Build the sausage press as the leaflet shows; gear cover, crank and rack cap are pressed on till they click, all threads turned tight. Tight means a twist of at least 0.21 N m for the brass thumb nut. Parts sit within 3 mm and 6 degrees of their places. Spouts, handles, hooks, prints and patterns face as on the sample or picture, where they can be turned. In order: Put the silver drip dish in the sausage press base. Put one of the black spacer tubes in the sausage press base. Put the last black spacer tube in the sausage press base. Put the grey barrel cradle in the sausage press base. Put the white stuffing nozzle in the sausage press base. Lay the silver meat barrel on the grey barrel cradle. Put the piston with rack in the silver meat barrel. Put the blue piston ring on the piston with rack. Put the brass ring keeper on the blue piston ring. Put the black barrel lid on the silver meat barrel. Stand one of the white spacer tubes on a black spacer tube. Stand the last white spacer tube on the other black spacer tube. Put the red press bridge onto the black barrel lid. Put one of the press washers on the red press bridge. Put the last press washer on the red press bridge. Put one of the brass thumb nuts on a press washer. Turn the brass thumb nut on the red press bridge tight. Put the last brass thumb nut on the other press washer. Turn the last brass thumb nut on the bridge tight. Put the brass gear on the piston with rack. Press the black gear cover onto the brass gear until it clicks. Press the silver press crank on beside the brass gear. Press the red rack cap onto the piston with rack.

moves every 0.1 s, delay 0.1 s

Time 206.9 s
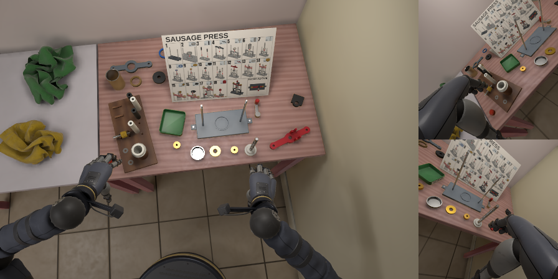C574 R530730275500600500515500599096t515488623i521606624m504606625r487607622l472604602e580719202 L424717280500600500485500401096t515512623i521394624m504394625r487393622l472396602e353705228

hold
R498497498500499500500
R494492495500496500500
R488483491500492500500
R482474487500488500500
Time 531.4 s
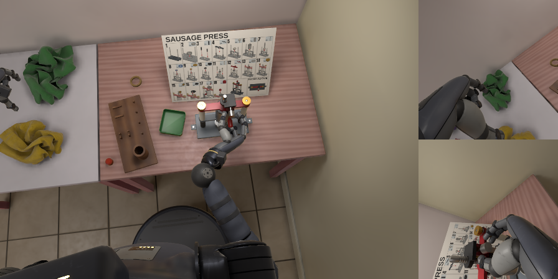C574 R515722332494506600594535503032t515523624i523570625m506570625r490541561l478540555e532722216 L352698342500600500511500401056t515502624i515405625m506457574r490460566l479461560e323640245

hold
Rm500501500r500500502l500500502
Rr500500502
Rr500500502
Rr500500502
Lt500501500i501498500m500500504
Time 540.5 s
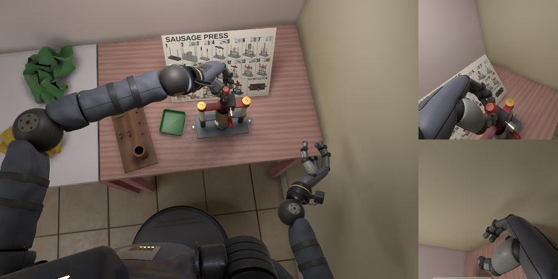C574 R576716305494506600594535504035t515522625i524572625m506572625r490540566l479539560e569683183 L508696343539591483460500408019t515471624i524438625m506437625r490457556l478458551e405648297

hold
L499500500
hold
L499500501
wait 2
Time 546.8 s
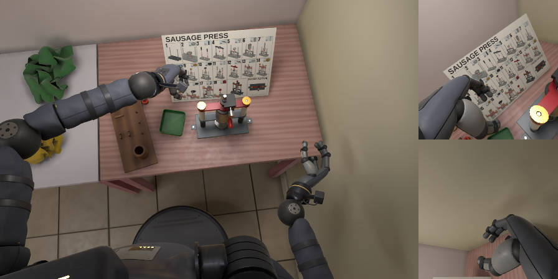C574 R576716305494506600594535504035t515522625i524572625m506572625r490540566l479539560e569683183 L471722356523597493481497402045t515483624i524423626m507423625r490460566l479461559e387659295

L464536509501492507500e495513496
L464537509501492507500e496515495
L464536510501492506500e497515495
L465537509501492506500e500516495
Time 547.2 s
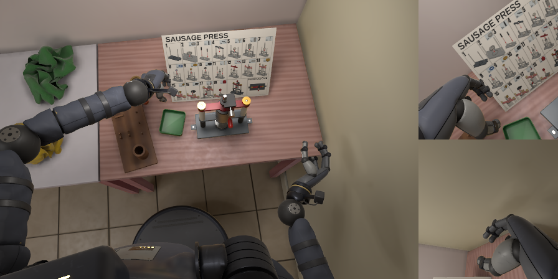C574 R576716305494506600594535504035t515522625i524572625m506572625r490540566l479539560e569683183 L455738361514599496493497400045t515483624i524423626m507423625r490460566l479461559e384664293

L465535509501492507500
L467534508501493507500
L471530507501494506500
L477524506501495504500
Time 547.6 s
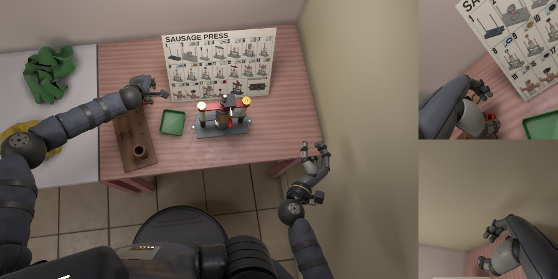C574 R576716305494506600594535504035t515522625i524572625m506572625r490540566l479539560e569683183 L440753365505600499505498400045t515483624i524423626m507423625r490460566l479461559e385671291

L484516505501496503500
L490511503501497502500
L495505501
hold
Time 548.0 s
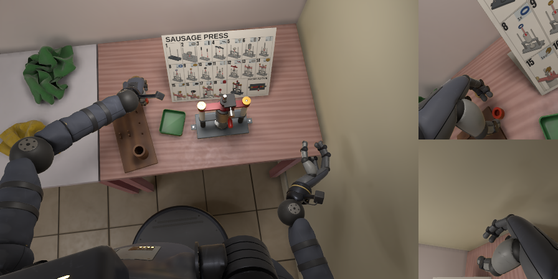C574 R576716305494506600594535504035t515522625i524572625m506572625r490540566l479539560e569683183 L432761367500600500511500401045t515483624i524423626m507423625r490460566l479461559e387675289

hold
hold
L500505499
L499512499
L499516498
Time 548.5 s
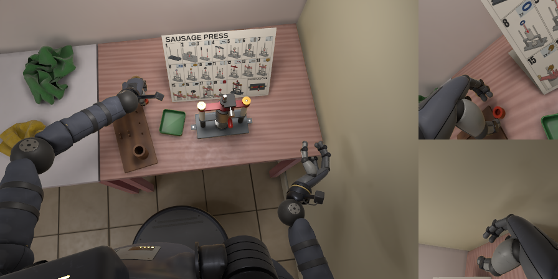C574 R576716305494506600594535504035t515522625i524572625m506572625r490540566l479539560e569683183 L432763367500600500511500401045t515483624i524423626m507423625r490460566l479461559e388677288

L498516499
L499514499
L500510500
L500506500e505500501
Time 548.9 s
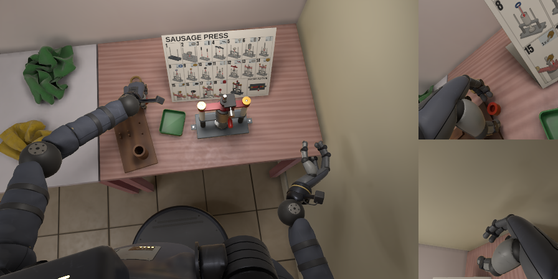C574 R576716305494506600594535504035t515522625i524572625m506572625r490540566l479539560e569683183 L431769367500600500511500401045t515483624i524423626m507423625r490460566l479461559e390680287

hold
hold
hold
Rt500496499i500504500m500504500 Lt500495500i500505500m500504500
Lt500494500
